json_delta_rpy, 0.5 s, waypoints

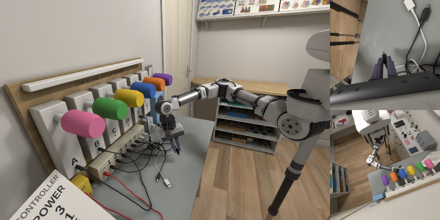R 684 50 897, -31 2 -95, 80 55 -24, 12. Base. Camera 503 604 1391, 36 -83 -43, -92 -39 -2

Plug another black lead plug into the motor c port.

{"arm": {"position": {"x": 1.0, "y": 26.8, "z": 10.9}, "rotation": {"roll": 4.6, "pitch": 4.0, "yaw": -31.9}, "grip": 0.00}, "base": {"forward": 0.3, "left": -0.1, "turn_left": 0.0}}
